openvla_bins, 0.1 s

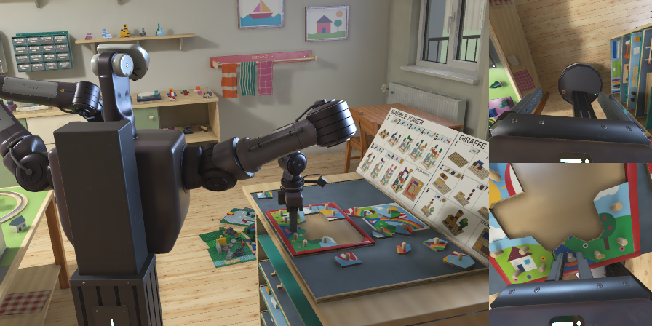R 150 192 1381, 5 95 32, -1 32 -95, 24. L -416 45 1375, 4 95 32, 100 -3 -6, 110. Base. Camera 667, -4 -95 -32

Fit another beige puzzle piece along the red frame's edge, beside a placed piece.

127 121 127 128 128 128 55 128 128 128 128 128 128 255 128 128 128
